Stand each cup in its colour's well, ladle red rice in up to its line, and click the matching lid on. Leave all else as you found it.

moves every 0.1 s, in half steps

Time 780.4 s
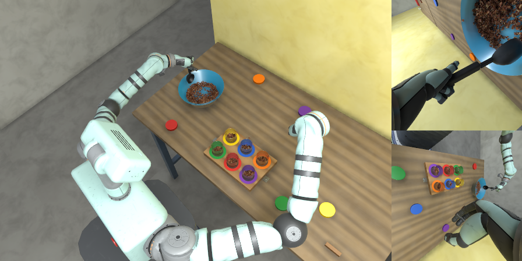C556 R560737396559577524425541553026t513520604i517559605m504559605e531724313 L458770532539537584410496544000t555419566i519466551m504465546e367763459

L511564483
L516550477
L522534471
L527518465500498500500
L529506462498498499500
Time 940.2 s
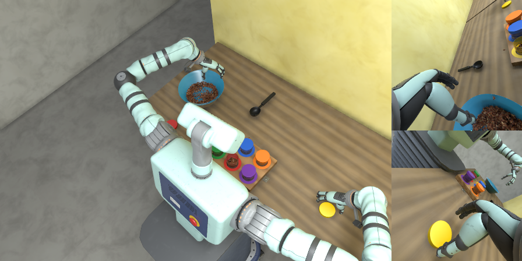C556 R584805357500600500420500560074t513496604i518583605m503582605e578736283 L481774503500600499400500500067t513501605i518420605m504421605e392737473

hold
hold
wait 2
L499498496
hold
hold
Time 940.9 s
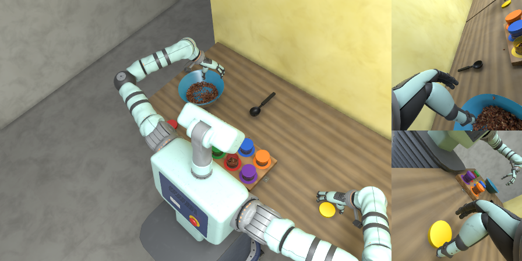C556 R584805357500600500420500560074t513496604i518583605m503582605e578736283 L481774503500600500400500500067t513501605i518420605m504421605e392737473

hold
R499504498
R499514498
R499526498
R497532500t500503500i500497500m500497500
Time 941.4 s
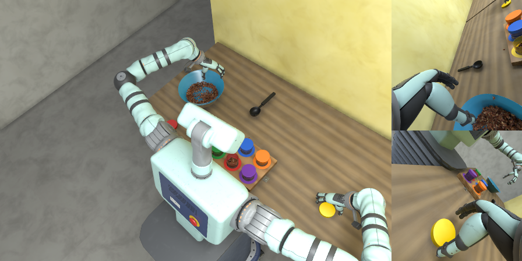C556 R584810357500600500420500560074t513496604i518583605m503582605e579738283 L481774503500600500400500500067t513501605i518420605m504421605e392737473

R499532498t500504501i500498501m500499500
R497530497t500508501i500495501m500497500
R497522497t500501500i500499500m500499500
R499512498t500504500i500497500m500498500
Rt500497499i500502499m501500500
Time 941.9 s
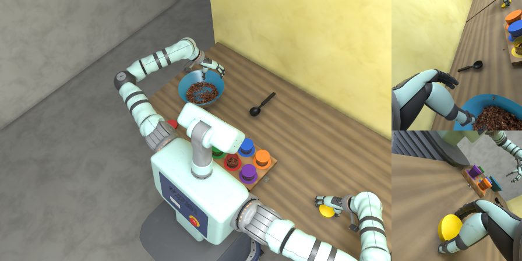C556 R584816357500600500420500560064t513502605i518578606m503579605e580744283 L481774503500600500400500500067t513501605i518420605m504421605e392737473

Rt500500499i500501500m500499500
R497498500i500500499m500499500
Rt500503500i500499500
Rt500499500i500499500m500499500
Rt500504500i500498500m500497500
Rt500505500i500496500m500495500
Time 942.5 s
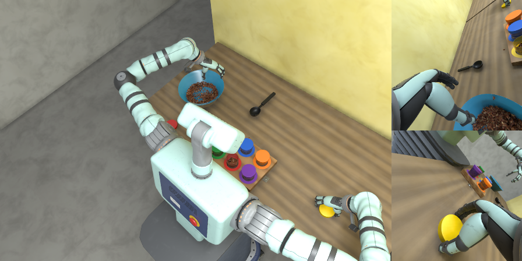C556 R584816357500600500420500560061t513503604i518577605m504577605e580744283 L481774503500600500400500500067t513501605i518420605m504421605e392737473

Ri500496500m500495500
Rt500505500i500496500m500495500
Rt500501500i500496500m500499500
Ri500496500
Rt500504500i500499500m500499500
Rt500509500i500497500m500497500
R499494498t500510500
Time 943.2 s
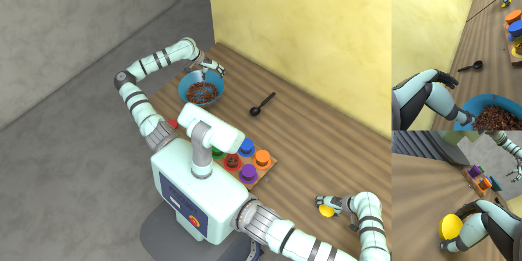C556 R584816357500600500420500560054t513506604i518573605m504574605e580744283 L481774503500600500400500500067t513501605i518420605m504421605e392737473

R497482500i500495500m500496500
R494464502
R489436506m500496499
R485416513
R477412519
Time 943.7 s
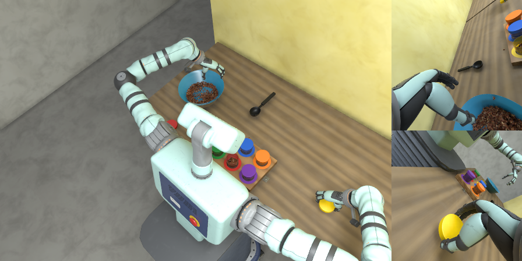C556 R582804359500600500420500560053t513507605i518573605m503573605e578736283 L481774502500600500400500500067t513501605i518420605m504421605e392737473

R469422528500498500500
R455448542500496500500
R440472557501494502500
R431488567501494502500
R426494571501494502500
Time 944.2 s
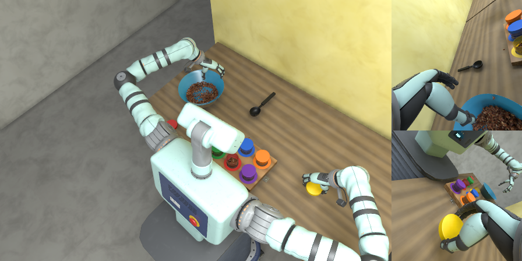C556 R568792372500600500418501557053t513507605i518573605m503573605e583741289 L481774503500600500400500500067t513501605i518420605m504421605e392737473

R423496573501494502500
R422498572500492500500
R422498572500492500500
R423498573501494502500
R423498573501494502500
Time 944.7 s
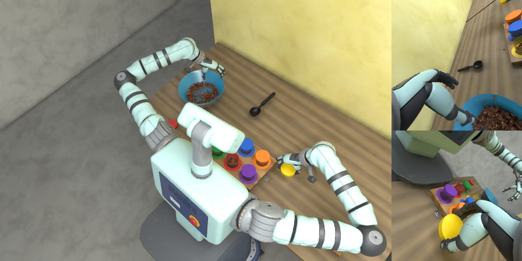C556 R548791393500600499414501551053t513507605i518573605m503573605e592756315 L481774503500600500400500500067t513501605i518420605m504421605e392737473

R423498573503494500500
R422498572503494500500
R422498572501494502500
R425498572501494502500
R425498572501494502500
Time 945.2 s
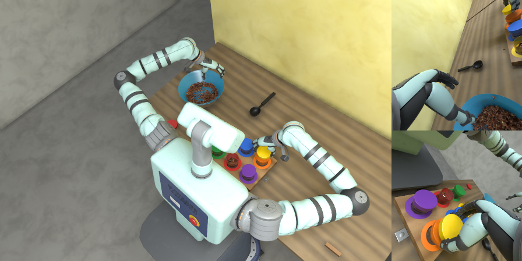C556 R527791413500600499411501545053t513507605i518573605m503573605e590760347 L481774503500600500400500500067t513501605i518420605m504421605e392737473

R425498572501492502500
R425500572503492500500
R425500572503494500500
R426498571501494502500
R433504563501494502500
